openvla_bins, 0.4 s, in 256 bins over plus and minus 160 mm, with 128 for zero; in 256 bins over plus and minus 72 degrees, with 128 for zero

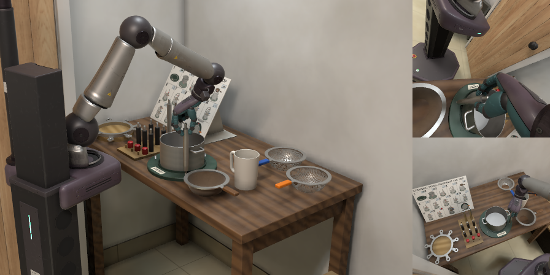R -72 -21 2107, 8 89 45, -100 5 7, 12, tips 15 33 124, 24 60 125, 7 61 125, -10 43 56, -22 42 51. Base. Camera 937, 1 -93 -36

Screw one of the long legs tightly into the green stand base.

128 131 127 128 128 128 0 128 128 128 128 128 128 128 128 128 128 128 128 128 128 128 128 128 128
